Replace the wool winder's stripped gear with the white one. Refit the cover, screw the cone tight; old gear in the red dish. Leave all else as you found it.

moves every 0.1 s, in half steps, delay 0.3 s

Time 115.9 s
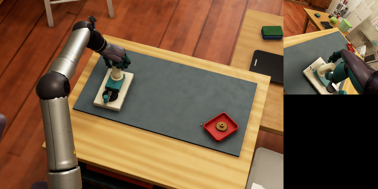C553 R472858557499600499598501521034t515522624i524571625m506570624r490541560l478540554e432777463

R500496498504370501500r500501503l500500502
R502494498504374501500
R502492500504374499500r500500501e689532465
R502490500504372501500e695562475
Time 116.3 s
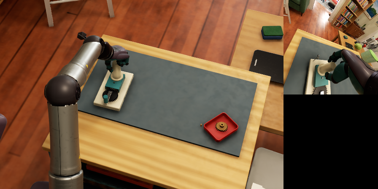C553 R471859557499600498563502578035t515522624i524571625m506571625r490540564l479539559e442770455

R504488501505368503500e688592491
R506486501505364505500e662616513
R506488501505362505500e625634539
R506490499505360505500
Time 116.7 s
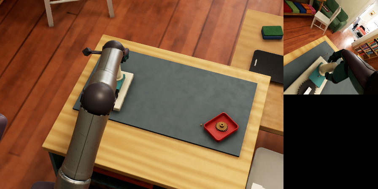C553 R470860557501600497489503599035t515522624i524571625m506572625r490540566l478539560e477776449

R507494496503364505500
R505498497501376504500
R503500495501390504500
R501502496498406502500t500505500i499496500m500495500
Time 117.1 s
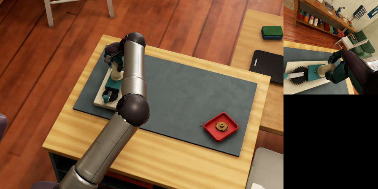C553 R471858557501600499423501564035t515522624i524571625m506572625r490540566l478539560e492796457

R501500494498432502500
R501500494498456500500i500496500m500495500
Rt500499500i500496500m500496500
R499500494t501509498i500496499m500496498r500500499l500500499
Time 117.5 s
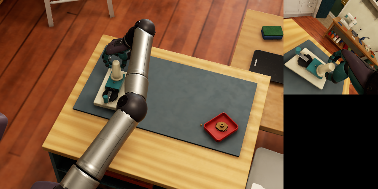C553 R471858557500600501400500509030t515524624i524569625m506569625r490540566l478539560e484812473

Rt502524492i498490497m500490495r500500497l501500497
Rt504536486i498485495m499485493
Rr500500497
Ri498484495m499485494r500500497l501500498
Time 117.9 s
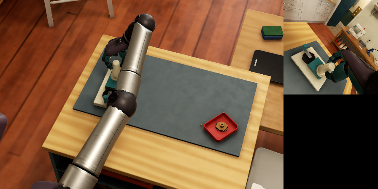C553 R471858557500600500400500496026t515524624i524566625m506565625r490540566l478539560e480815476

R499498496500516500500t503532487i498485495l501500498
R499500496500540500500t503529489i498486496m500487495r500500497l500500498
R499500496500562500500t503526491i498489496m501489495r500500497l500500498
R499498496500582500500t502521494i499491498m501491497l500500498
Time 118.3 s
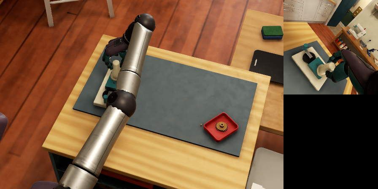C553 R471858557500600500400500496022t515527624i524565625m505564625r490540562l479539556e480815476

R499498496500600500500t502519495i499492498m501492497r500501497l500501498
R499498496500614500500t502517495i499493498m500493497l500501498
R499500496502624500500t502516496i499494498m500494498
R499500496502626502500t503514496i499495498r500501499l500501499
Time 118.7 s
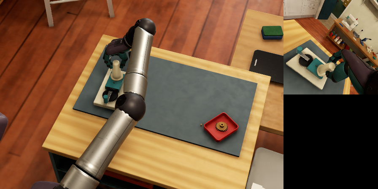C553 R471858557500600499405500530023t514527624i524565625m506565625r490540559l479540553e491803463

R497500495502628502500t503517496i499494499r500502499l500501499
R497502496502628500500t504520494i498492498m500492497
R497502496500628500500t505523492i498490497m499490496
R497502496502626500500t505523493r499501500
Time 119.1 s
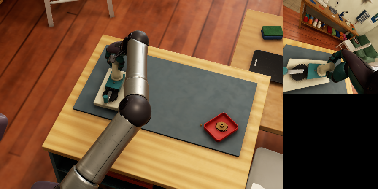C553 R471858557500600499444501583024t514526624i524565625m506565625r490541557l478541552e487784450

R497500496502624500500e321450521
R499498496502622500500t506525492i499489497m500488496
R500498498502624498500
R498498498502622498500
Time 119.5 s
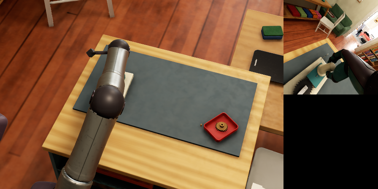C553 R471858557499600499512501599023t513527624i523565625m505565625r490543556l478541551e461770450

R498498498499616496500
R498498498499606496500t506523493m500488496
R498498498499598496500t507521493i498490497m500489496
R498498498500590498500t508520494i498491497
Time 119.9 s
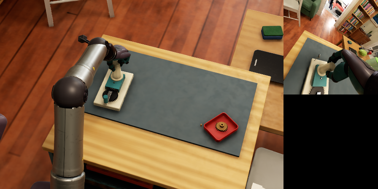C553 R471858557498600499565502576023t513528624i524566625m506566625r490543556l478541551e443770454

R500498498500580498500t509518495i498492498m499490497
R499498496500562498500t511517495i498493498
R499498496498540498500
R497498496500520500500t514516496m500491497
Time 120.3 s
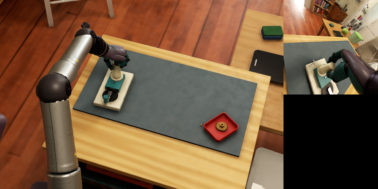C553 R471858557499600500597501524023t510528623i525565625m507566625r490543556l478541551e430780465

Rt514515496m500493497
hold
Rt512514496
Rt509512497i498493498m500493497
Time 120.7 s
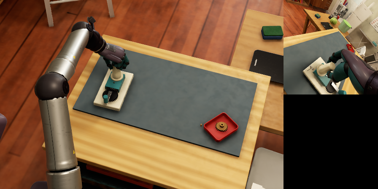C553 R471858557500600500600500502022t510528623i525566625m506565625r490543556l478541551e429783469

R500498498t503505499i499497499m500497499
R500496498t499499500i500501500m500501500
Rt499497500i500503500m500503500
Rt500495500i500504500m500504500
R502498498t501488500i500512500m500512499r500499504l501498502
R504496497t502490500i499511500l501498506
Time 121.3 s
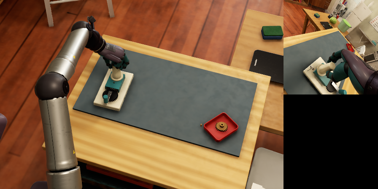C553 R471858557500600500600500501027t512526624i525568625m506568626r490543556l478541551e429783469

R504480497i499506500m500506500r501497504
R504458497r500499505l500499503
R501432494500494500500r500499505l500500502
R498412488500488500500t501496501i500504500m500504500l500500502
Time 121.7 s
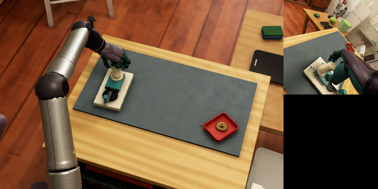C553 R471858557500600500600500501048t514516624i524579625m506579625r490542560l479539555e429783469

R491398469500478500500t501494501i500506500m500506500
R485394446500470500500m500505500r500500501l501500502
R475402421500462500500
R469416402500458500500
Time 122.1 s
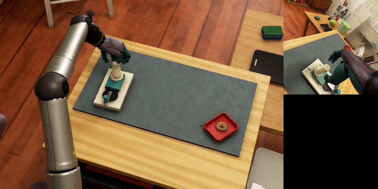C553 R470845556500600500600500507055t515512624i524582625m506582625r490540565l478539558e429778464

R464438389500458500500
R463460383500462500500
R469486400500468500500
R476506423498476500500
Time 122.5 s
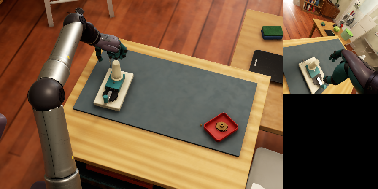C553 R466831542500600500596500528060t515509625i524584625m506584625r490540566l479539560e430764444

R486514454
hold
R498504490500498502500
hold
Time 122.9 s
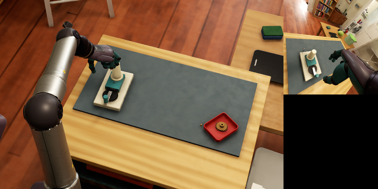C553 R461830528500600500590500543060t515509625i524584625m506584625r490540566l479539560e432757428

hold
hold
hold
hold
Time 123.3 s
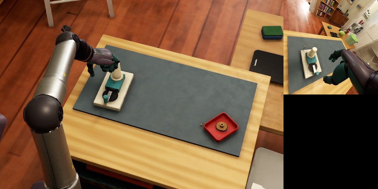C553 R461831527499600500590501543060t515509625i524584625m506584625r490540566l479539560e432757427

hold
hold
hold
hold
